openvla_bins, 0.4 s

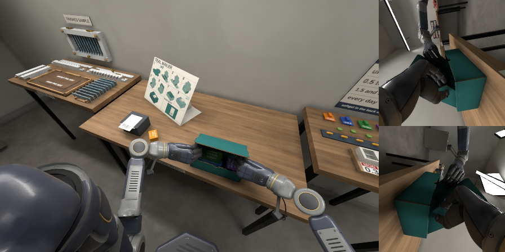R 206 144 583, -5 -32 95, -98 -15 -10, 2, tips 15 25 124, 20 42 122, 5 43 123, -12 47 122, -27 50 110. L 30 109 612, 61 -13 78, -77 -32 55, 16, tips 15 -21 124, 20 -53 124, 5 -52 124, -13 -55 122, -27 -57 110. Base. Head 20 46. Camera 627, 0 -70 -72

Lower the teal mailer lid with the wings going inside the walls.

128 128 128 128 128 128 0 128 128 128 128 128 128 128 128 128 128 128 128 128 128 128 68 118 111 103 120 132 251 128 149 128 128 101 127 128 99 129 128 101 128 127 104 125 128 128 128 128 128
